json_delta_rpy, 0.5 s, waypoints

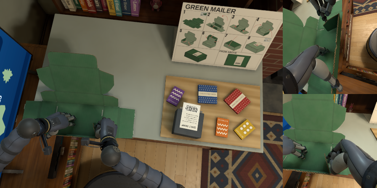R 502 83 222, 2 55 -83, 98 -17 -9, 0, tips 21 44 80, 17 47 124, 6 44 75, -10 40 66, -23 39 60. L 472 245 194, -17 24 -95, -61 73 30, 96, tips 19 27 117, 21 -104 125, 1 -112 123, -12 -107 122, -28 -103 103. Base. Camera 431 -125 1214, 24 3 -97, 12 -99 0

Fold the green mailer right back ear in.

{"right": {"position": {"x": 16.8, "y": -49.1, "z": -2.4}, "rotation": {"roll": -1.2, "pitch": -4.0, "yaw": -1.0}, "grip": 0.01, "thumb": {"thumb_x": 0.8, "thumb_y": 0.3, "thumb_z": 0.9}, "index": {"index_x": -0.2, "index_y": 2.0, "index_z": 0.4}, "middle": {"middle_x": 0.0, "middle_y": 0.0, "middle_z": -0.1}, "ring": {"ring_x": 0.2, "ring_y": -0.3, "ring_z": 0.7}, "little": {"little_x": -0.1, "little_y": 0.1, "little_z": 0.3}}, "left": {"position": {"x": -1.1, "y": 0.0, "z": -13.1}, "rotation": {"roll": 0.9, "pitch": 2.5, "yaw": -0.7}, "thumb": {"thumb_x": -3.1, "thumb_y": -0.8, "thumb_z": 0.4}, "index": {"index_x": 0.0, "index_y": -0.2, "index_z": 0.2}, "middle": {"middle_x": 1.6, "middle_y": -15.6, "middle_z": -4.1}, "ring": {"ring_x": 0.1, "ring_y": 0.0, "ring_z": 0.0}, "little": {"little_x": -0.1, "little_y": -1.2, "little_z": -1.1}}, "base": {"forward": 0.1, "left": 0.0, "turn_left": 0.0}}
